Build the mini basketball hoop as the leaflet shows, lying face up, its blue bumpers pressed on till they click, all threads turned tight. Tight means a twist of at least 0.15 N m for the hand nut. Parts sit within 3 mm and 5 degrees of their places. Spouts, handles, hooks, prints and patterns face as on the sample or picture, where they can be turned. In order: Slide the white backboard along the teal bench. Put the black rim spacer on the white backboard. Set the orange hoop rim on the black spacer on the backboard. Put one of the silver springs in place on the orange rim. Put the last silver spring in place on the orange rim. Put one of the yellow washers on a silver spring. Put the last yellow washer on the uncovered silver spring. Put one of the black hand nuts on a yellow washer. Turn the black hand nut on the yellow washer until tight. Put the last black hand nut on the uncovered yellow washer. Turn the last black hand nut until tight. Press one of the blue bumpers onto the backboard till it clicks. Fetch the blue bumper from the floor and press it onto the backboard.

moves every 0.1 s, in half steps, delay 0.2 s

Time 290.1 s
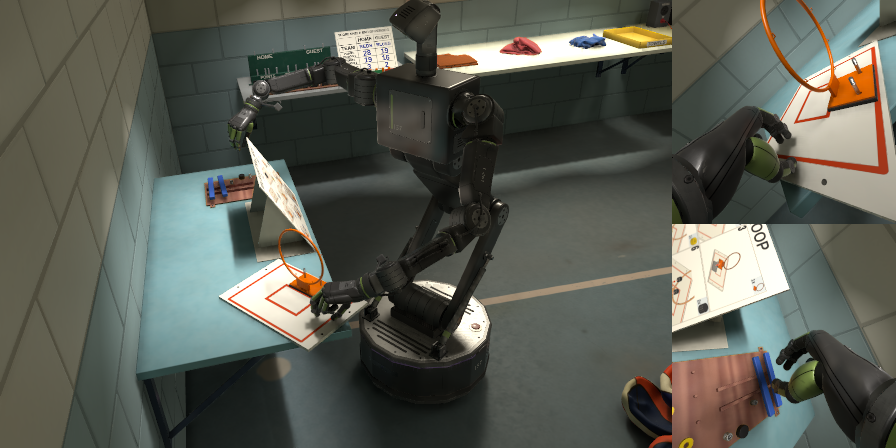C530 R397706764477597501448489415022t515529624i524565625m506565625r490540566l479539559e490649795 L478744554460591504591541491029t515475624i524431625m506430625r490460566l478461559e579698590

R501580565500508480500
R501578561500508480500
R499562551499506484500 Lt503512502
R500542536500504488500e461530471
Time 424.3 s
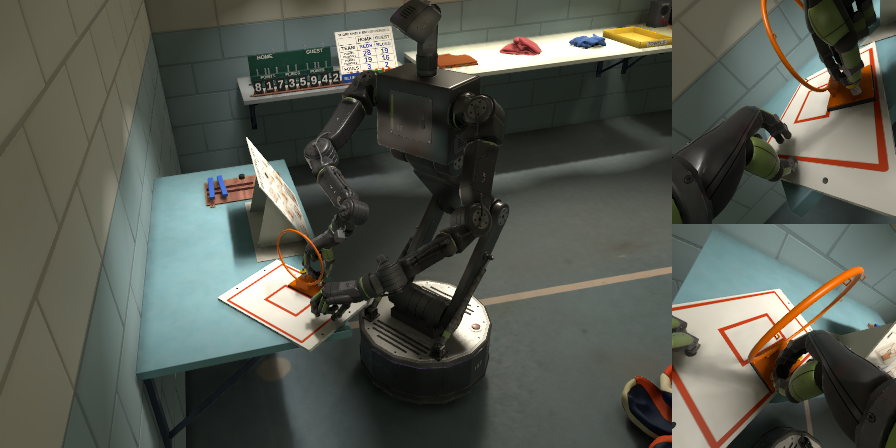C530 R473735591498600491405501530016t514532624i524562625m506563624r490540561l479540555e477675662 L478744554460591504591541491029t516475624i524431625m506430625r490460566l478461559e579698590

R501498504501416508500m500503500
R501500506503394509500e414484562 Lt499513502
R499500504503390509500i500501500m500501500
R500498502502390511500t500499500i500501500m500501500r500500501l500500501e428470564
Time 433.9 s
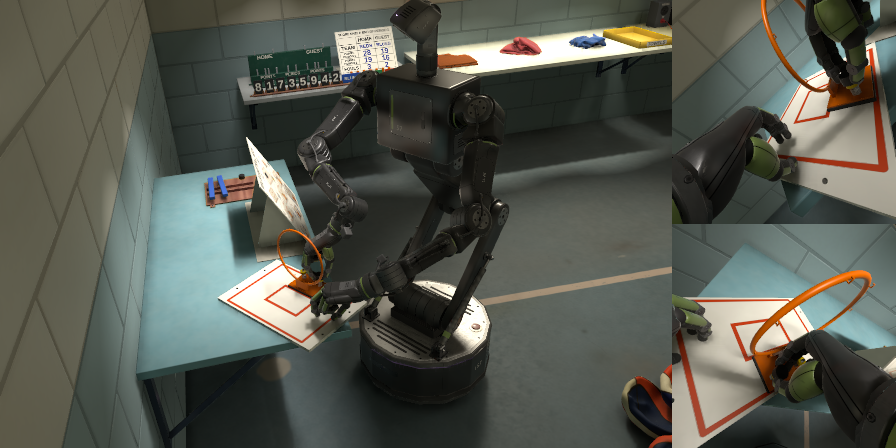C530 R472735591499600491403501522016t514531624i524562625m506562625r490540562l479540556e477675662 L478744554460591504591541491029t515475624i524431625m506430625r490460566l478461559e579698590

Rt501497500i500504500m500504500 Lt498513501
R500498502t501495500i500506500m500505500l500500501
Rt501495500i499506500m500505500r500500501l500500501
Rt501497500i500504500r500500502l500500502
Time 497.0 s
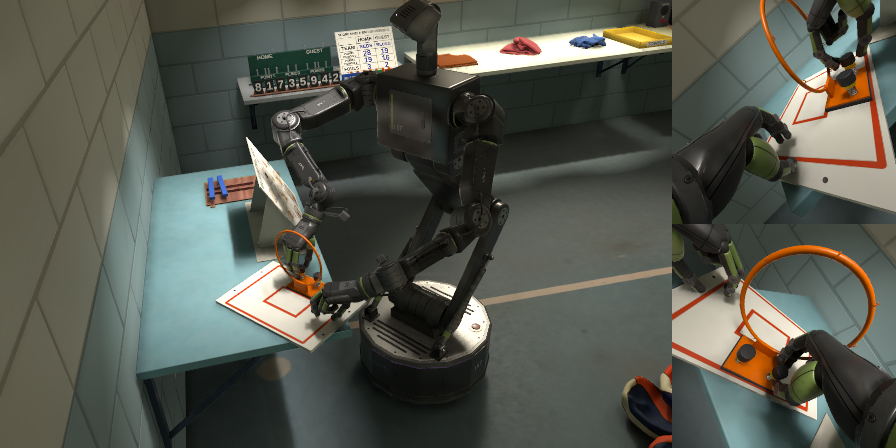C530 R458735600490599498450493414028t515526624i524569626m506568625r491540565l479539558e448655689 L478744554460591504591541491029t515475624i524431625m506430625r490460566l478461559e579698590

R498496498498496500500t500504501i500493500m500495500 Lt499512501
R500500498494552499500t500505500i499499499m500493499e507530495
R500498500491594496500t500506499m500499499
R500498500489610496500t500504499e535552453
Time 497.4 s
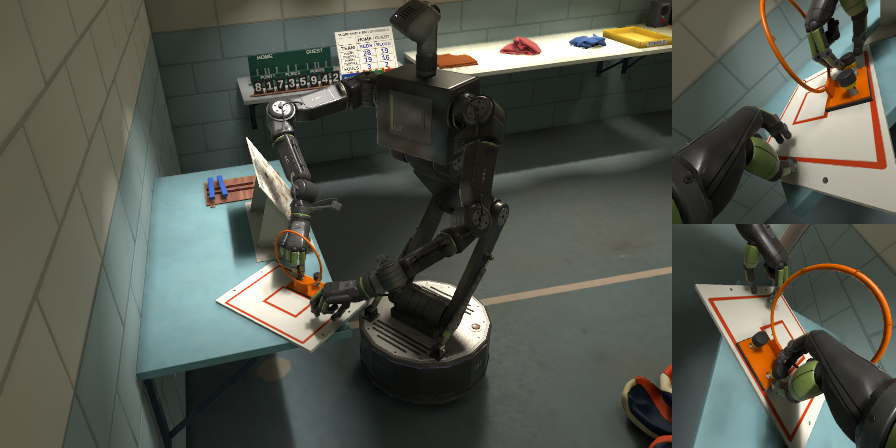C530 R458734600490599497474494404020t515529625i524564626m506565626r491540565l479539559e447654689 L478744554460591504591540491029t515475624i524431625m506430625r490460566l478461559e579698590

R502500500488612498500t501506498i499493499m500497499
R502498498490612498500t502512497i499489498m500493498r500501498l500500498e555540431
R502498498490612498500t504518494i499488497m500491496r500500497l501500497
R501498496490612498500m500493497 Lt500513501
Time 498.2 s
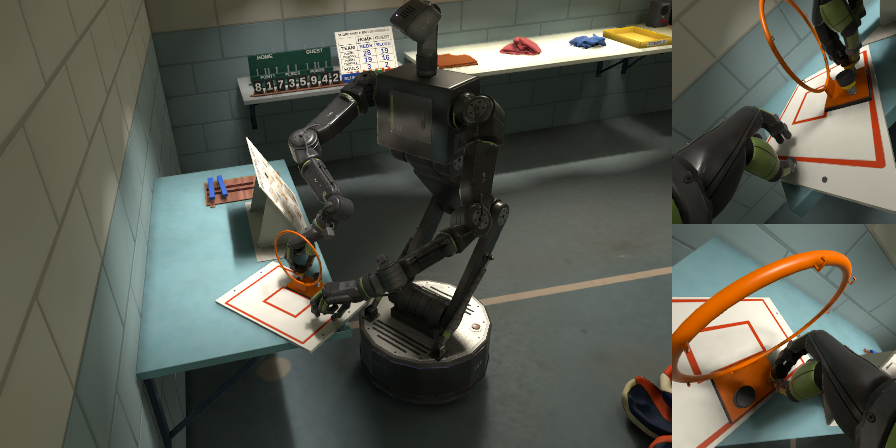C530 R459735600490600497403491521015t512532624i524563625m506561625r491540563l479539557e468670667 L478744554460591504591541491029t514475624i524431625m506430625r490460566l478461559e579698590

R500498500t502494500i500506500m500507500
Rt502495500m500506500r500500501
Rt502497500i500502500m500503500l500500501
R500500502500484500500 Lt501513502
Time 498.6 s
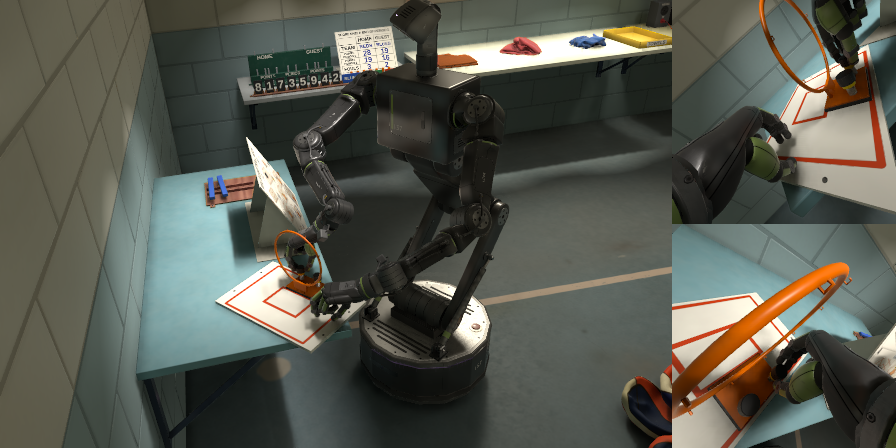C530 R459734600491600498404492527024t513528624i524567625m506566625r491540565l479539559e469670666 L478744554460591504591541491030t514475624i524431625m506430625r490460566l478461559e579698590

R500500502504442501500i500499500
R500498502509406504500r499500501e435468556
R500498502509392504500 Lt500513502
R500498502509390504500
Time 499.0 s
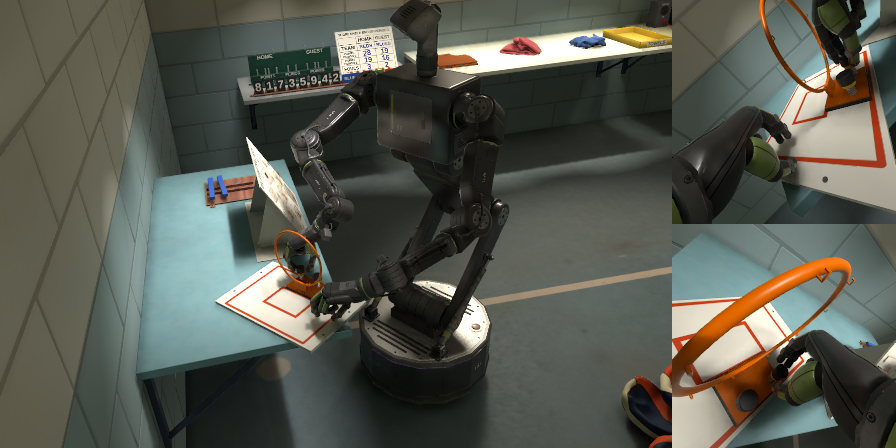C530 R459735600491600497400491499029t514525624i524569626m506569625r491540565l479539560e461667673 L478744554460591504591541491029t515475624i524431625m506430625r490460566l478461559e579698590

R500498502510390502500e446460565
R500498502512390502500
R498500500510390502500e465448547
R498498500508404501500t501505500i500494500m500495500
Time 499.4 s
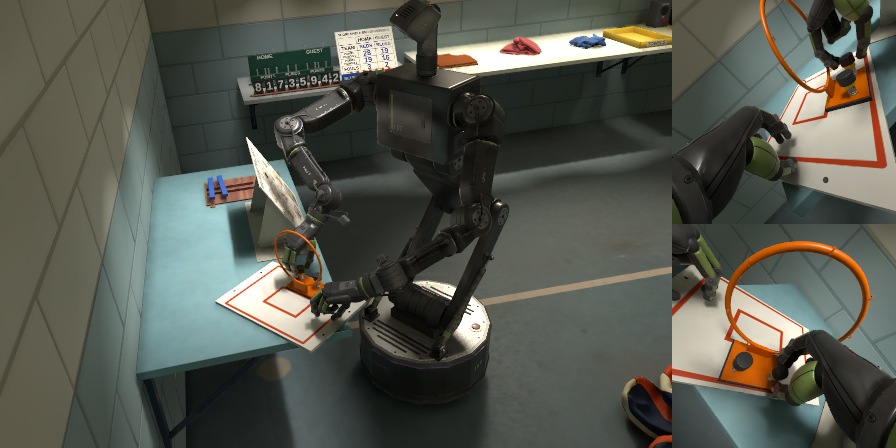C530 R458735600490599497426491433029t514525624i524568626m506569625r490540566l478539560e451661683 L478744554460591504591541491030t515475625i524431625m506430625r490460566l478461559e579698590

R496494499504444501500
R500496498498496500500i500494500
R500500500494554499500t500504500i500494500m500495500e507532497
R500500500491594496500i500499499m500495500 Lt500513501
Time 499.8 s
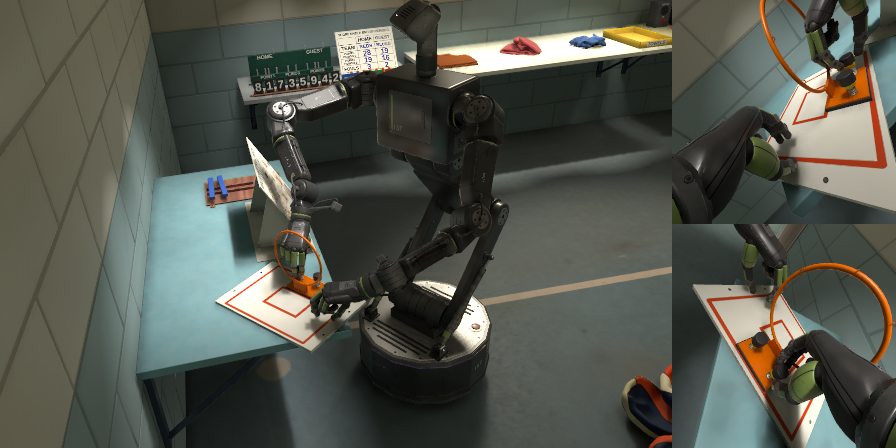C530 R458734600490599497482495402022t515528624i524564626m506565625r490540566l478539560e447651689 L478744554460591504591540491030t515475625i524431625m506430625r490460566l478461559e579698590

R500498500489608496500t500501500m500501500e532550457
R502500500490610498500t501505499i499495499m500498499r500501499
R502498500490612498500t501512496i498491498m500495497r500500497l500500497e557544429
R502498498491612496500t502517494i498489497m500492496l501500497 Lt499513501
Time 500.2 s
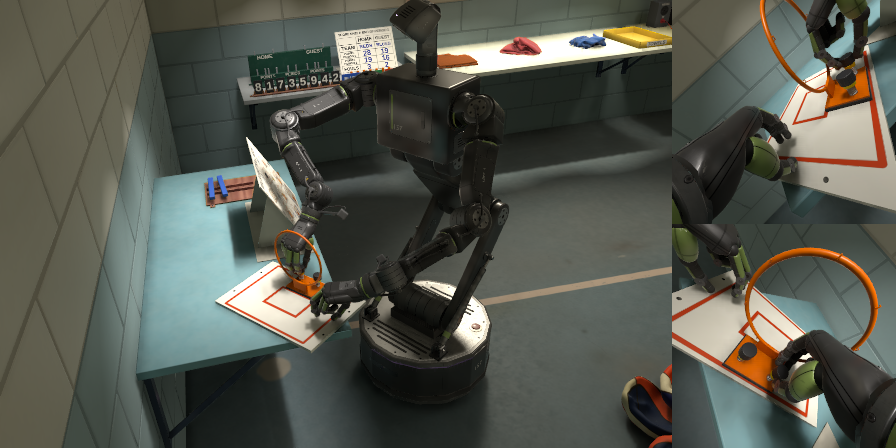C530 R458734600491600496432491427019t515529625i524563625m506563626r490540566l478539560e450660685 L478744554460591504591540491030t515475625i524431625m506430625r490460566l478461559e579698590

R500498498491610496500r500500497e572532427
R500498498492594499500t502510498i499494499m500496499r500500499
R500498498496556499500t501502500i500499500m500500501r500500501l500500501
R500498500500506500500t501498500i500503500m500502500r500500502 Lt499513501
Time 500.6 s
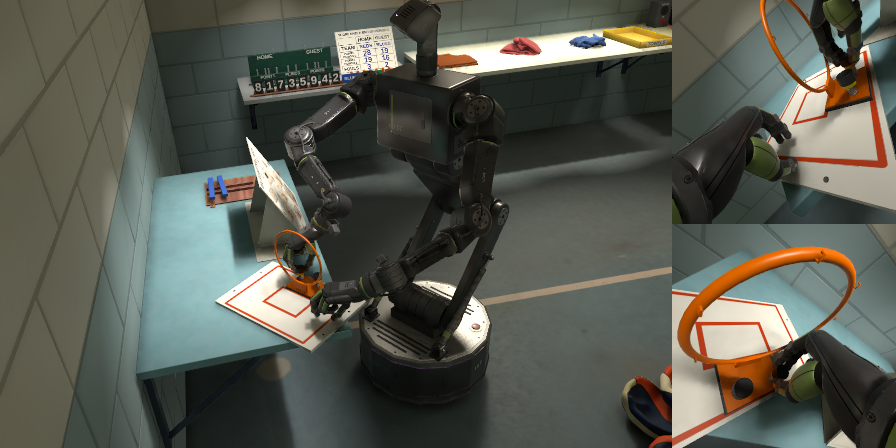C530 R458735600491600497401491510016t514531624i524561626m506562624r490540563l479539557e466670668 L478744554460591504591540491030t515475624i524431625m506430625r490460566l478461559e579698590

R502498502506448501500t501496500i500505500m500504500
R502498502509406504500t501495500i500508500m500506500l500500501e435470558
R501500504509392504500i500506500m500506500r500500501l500500501 Lt499513501
R499500504510390502500t500498500i500503499m500503500l500500501e437462566
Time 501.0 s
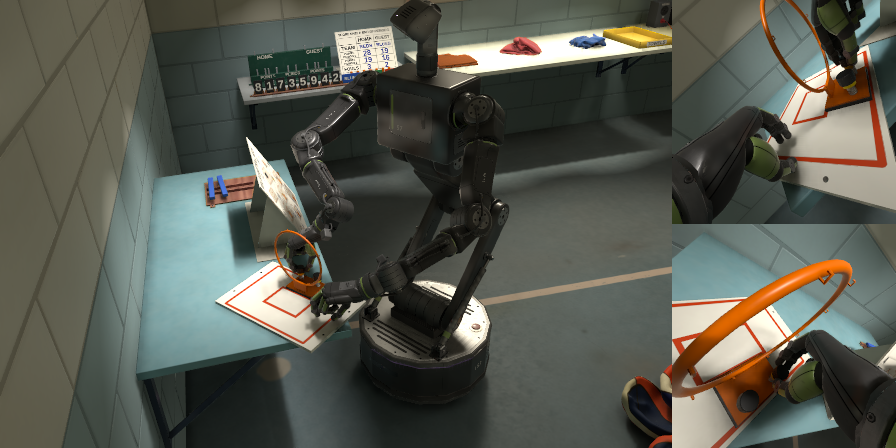C530 R459734600490600497401491508021t515529624i524564626m506565625r490540564l479539558e465669670 L478744554460591504591541491029t515475624i524431625m506430625r490460566l478461559e579698590

R498498502510390502500i500500499
R498496500510390502500m500499500e455454559
R500498500509390504500
R500498500508406503500t500504500i500496500m500495500l501500501
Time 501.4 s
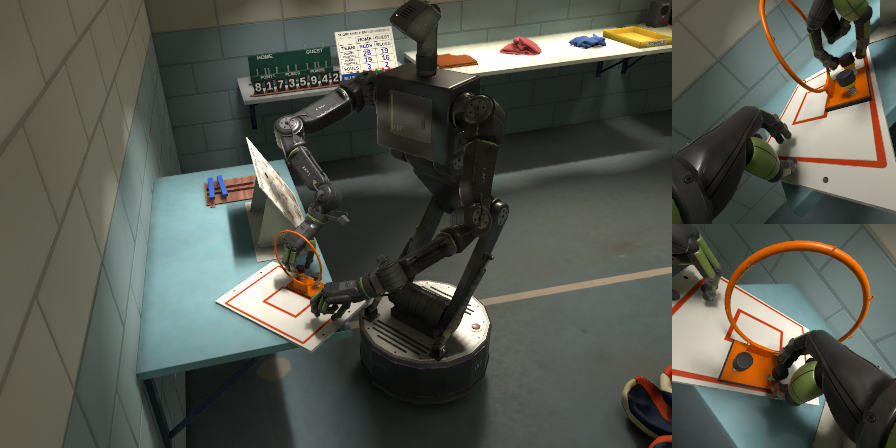C530 R458735600490599497426491433030t515525624i524569625m506570625r490540565l478539559e451661684 L478744554460591504591541491030t515475624i524431625m506430625r490460566l478461559e579698590

R498498500504444501500
R498496500500494498500t500504500i500496500m500495500e498488500
R500498500494552497500t500504500i500496500m500495500e508526491
R500498498491594496500i500496500m500499500 Lt499512501
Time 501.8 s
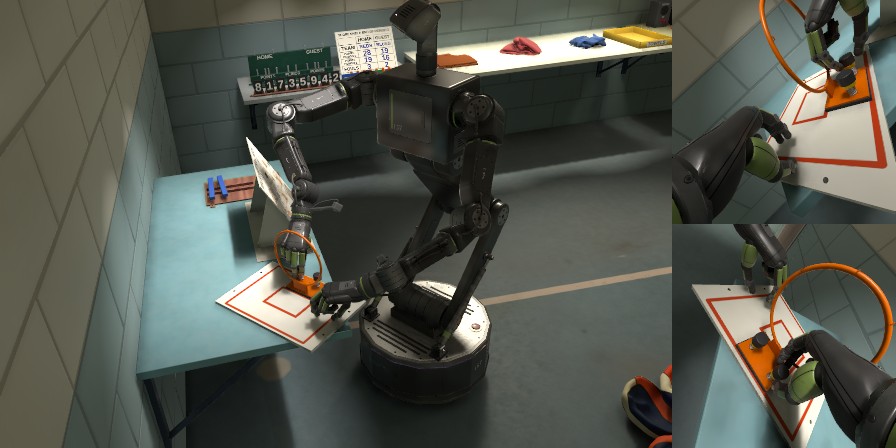C530 R458735600490599497482495402023t515528624i524566625m506565625r490540566l479539560e447653690 L478744554460591504591540491030t515476624i524431625m506430625r490460566l478461559e579698590

R500498498488610498500t500503500i500496500m500501500e534552455
R502498500490612498500t501502499i499500500m500498499 Lt500511501
R502498500490612498500t502509498i499497499m500494498r500501499l500500498e555540433 Lt500511502
R502500500490614498500t502515495i498494498m500491497r500500497
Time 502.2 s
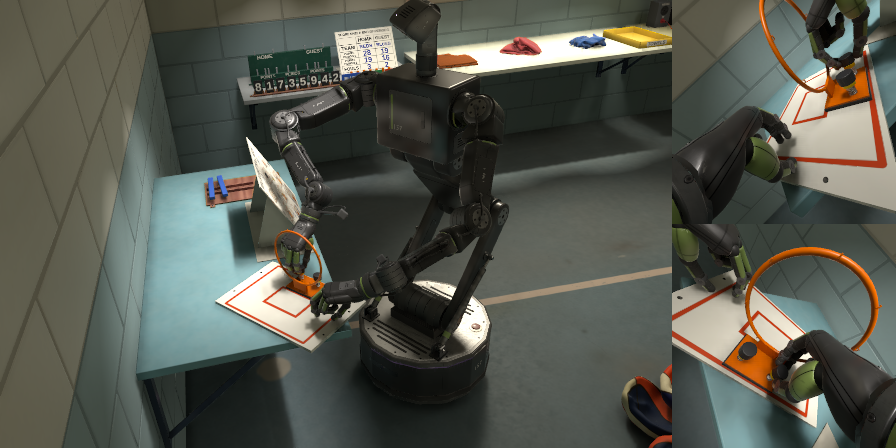C530 R458735600491600497433491426019t514530624i524563625m506564625r490540566l479539560e450660686 L478744554460591504591540491030t515476624i524431625m506430625r490460566l478461559e579698590

R500498498490614498500t502516495i499492497l501500497
R498498498490596498500t501510498i499496499m500496499r500500499l501500499e568524437
R500498498494558499500t500501500i500500501m500499500r500500502l500500501
R500496500500508500500t501498500i500503500m500502500r500500502
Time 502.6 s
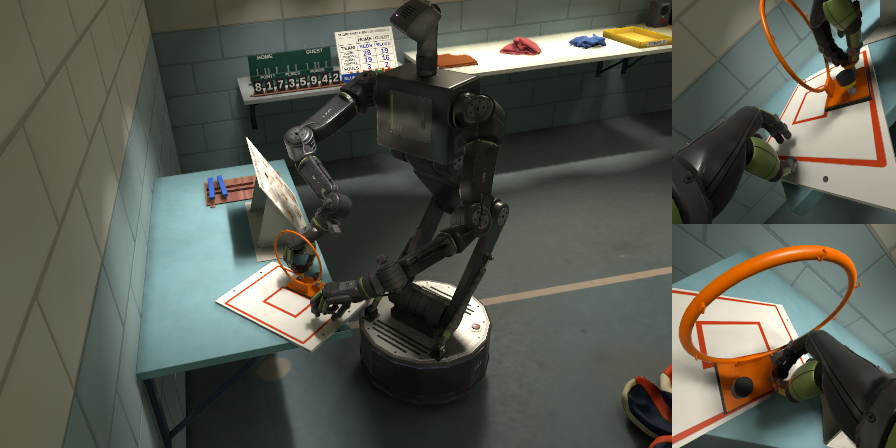C530 R458735600491600497401491509016t514531624i524562625m506562625r490540563l479539557e466670668 L478744554460591504591540491029t515475624i524431625m506430625r490460566l478461559e579698590

R502498502506448501500t501496500i500505500m500504500
R501498504508408503500t501496500m500504500l500500501e435476558
R501500504509394504500
R499498504509390504500i500502500m500502500e437460568 Lt499513501
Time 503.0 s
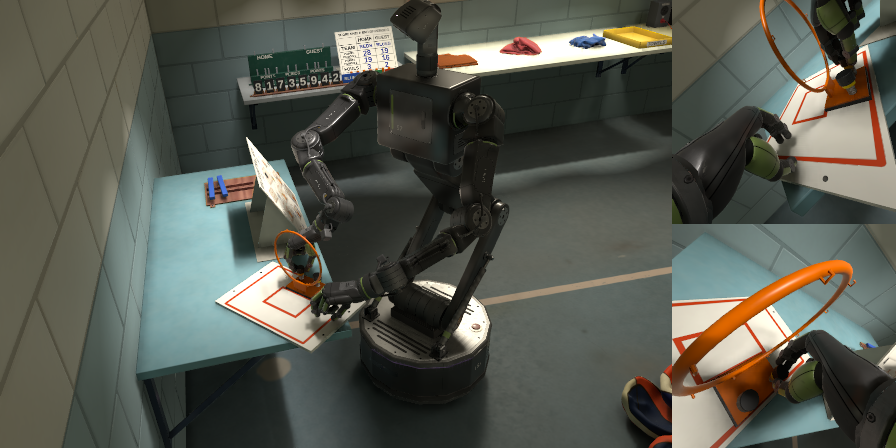C530 R459735600490600498401491507021t515529624i524565625m506565625r490540565l479539559e465669670 L478744554460591504591541491029t515474624i524431625m506430625r490460566l478461559e579698590

R498498502510390502500t500499500i500501500r500500501
R498498502510390502500t500499500e455458559
R500500502510390502500
R500498500508406501500t500505500i500495500m500495500e480452521
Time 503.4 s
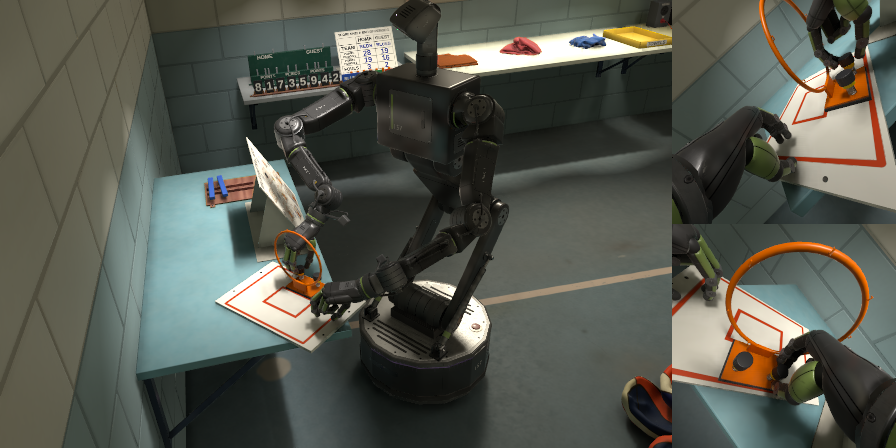C530 R458735600490599497434491425027t515526624i524569625m506568625r490540565l478539559e449659687 L478744554460591504591541491030t515475624i524431625m506430625r490460566l478461559e579698590

R496496497504444501500t500505500
R498496498500496500500i500495500m500494500 Lt500512502
R500498500494554499500t500504500i500494500m500499500
R500498500491594496500t500499500i500494500e520550477
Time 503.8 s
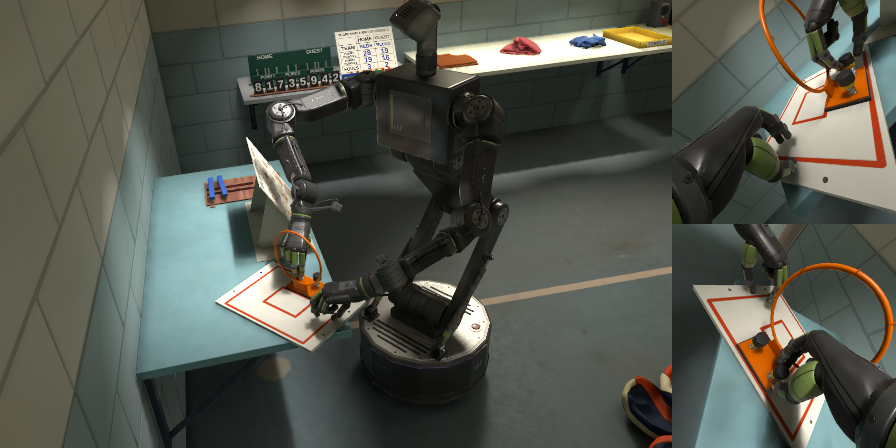C530 R458735600490599497483495402021t515529624i524565626m506565626r490540566l478539559e447652690 L478744554460591504591540491030t515475624i524431625m506430625r490460566l478461559e579698590

R500498500489610496500t501501500i500499500m500497499
R500500500490612498500t501507498i499497498m500493497r500501499l500500499e545544439
R502500500490612498500t502515495i498495497m499491496r500500497l501500497
R502498500490610498500t502517494i498492497m499491496e563536430
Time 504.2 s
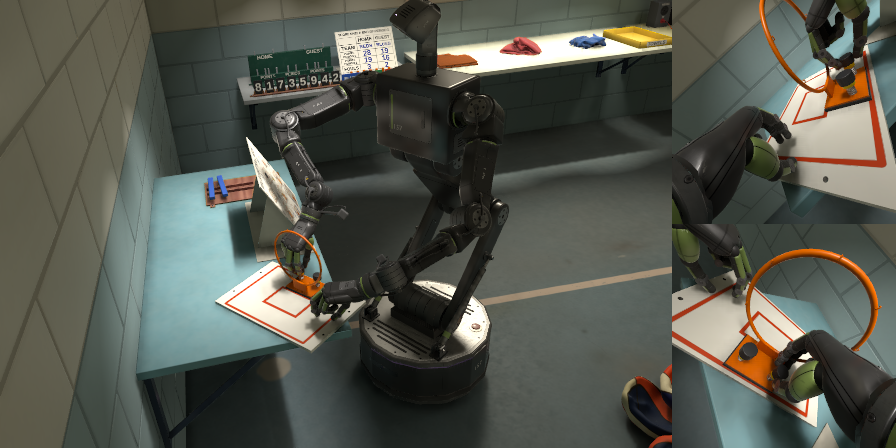C530 R458734600491600497425491435019t515529624i524562626m507564626r490540566l478539559e453663682 L478744554460591504591540491029t515475624i524431625m506430625r490460566l478461559e579698590

R500498498490610498500t502516495r500500497
R498496498492594499500t501509498i499495499m500495499r500500499
R500496500494556499500t500501500i500499500m500499500r500500501l500500501 Lt499513501
R500496500498522500500t500498500i500502500m501502500
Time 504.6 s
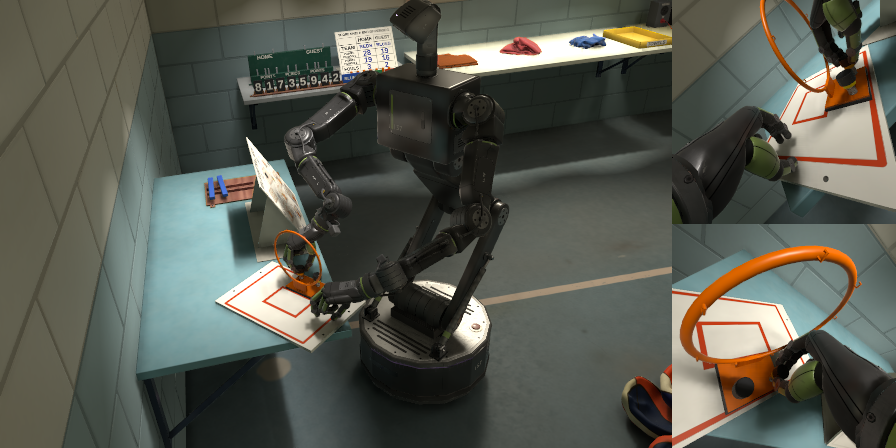C530 R458735600491600497400491501016t515532624i524562625m506563625r490540563l479539557e464669671 L478744554460591504591540491029t515475624i524431625m506430625r490460566l478461559e579698590

Rt500496500i500504500m500504500
Rt500496500i500504500m500504500
Ri500503500m500503500
R500500502i500503500m500502500r500500501l500500501
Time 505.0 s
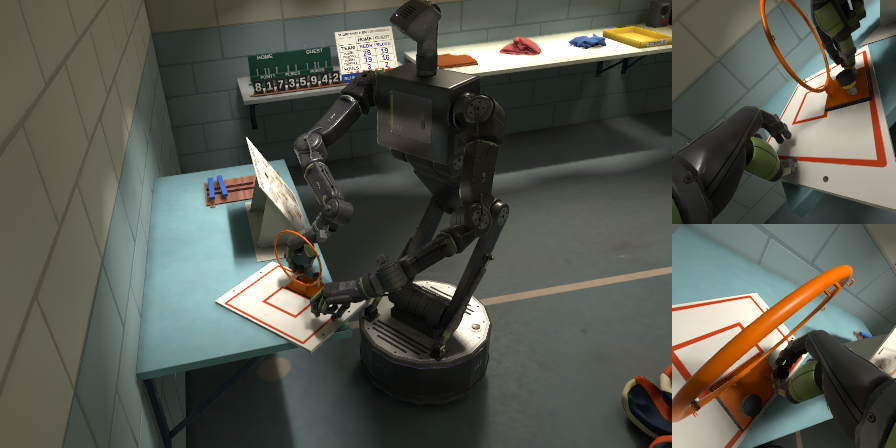C530 R458735600491600497404492527021t515529624i524564625m506565625r490540564l479539557e469671667 L478744554460591504591541491029t515475624i524431625m506430625r490460566l478461559e579698590

Rr500500502l500500502
Rt500499500
R500500502
hold
